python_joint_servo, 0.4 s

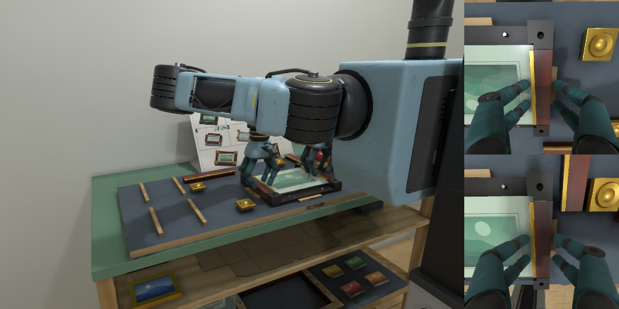R joints 99 34 -109 110 -88 74 -15, 414 -90 59, -1 0 -100, 0 -100 0, 35, tips 18 -26 131, 19 25 131, -19 25 131, -19 -26 131. L joints 99 42 -109 114 90 -75 -20, 417 132 59, 0 0 -100, 1 100 0, 35, tips 18 26 131, 19 -26 131, -19 -25 131, -19 26 131. Torso joints 687. Base. Camera -313 543 416, 87 -38 -31, -41 -91 -2
right.servo_j([1.726, 0.587, -1.909, 1.927, -1.530, 1.294, -0.255])
right.gripper.move(0.035)
right.move_thumb(0.018, -0.026, 0.131)
right.move_index(0.019, 0.025, 0.131)
right.move_middle(-0.019, 0.025, 0.131)
right.move_ring(-0.019, -0.026, 0.131)
left.servo_j([1.721, 0.732, -1.911, 1.986, 1.579, -1.308, -0.352])
left.gripper.move(0.035)
left.move_thumb(0.018, 0.026, 0.131)
left.move_index(0.019, -0.026, 0.131)
left.move_middle(-0.019, -0.025, 0.131)
left.move_ring(-0.019, 0.026, 0.131)
torso.move(0.687)
base.move(0.000, 0.000, 0.000)

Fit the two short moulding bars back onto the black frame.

right.servo_j([1.755, 0.595, -1.882, 1.927, -1.491, 1.329, -0.270])
right.gripper.move(0.042)
right.move_thumb(0.018, -0.030, 0.131)
right.move_index(0.019, 0.029, 0.131)
right.move_middle(-0.019, 0.029, 0.131)
right.move_ring(-0.019, -0.029, 0.131)
left.servo_j([1.757, 0.745, -1.873, 1.964, 1.634, -1.359, -0.472])
left.gripper.move(0.041)
left.move_thumb(0.018, 0.029, 0.131)
left.move_index(0.019, -0.029, 0.131)
left.move_middle(-0.019, -0.030, 0.131)
left.move_ring(-0.019, 0.029, 0.131)
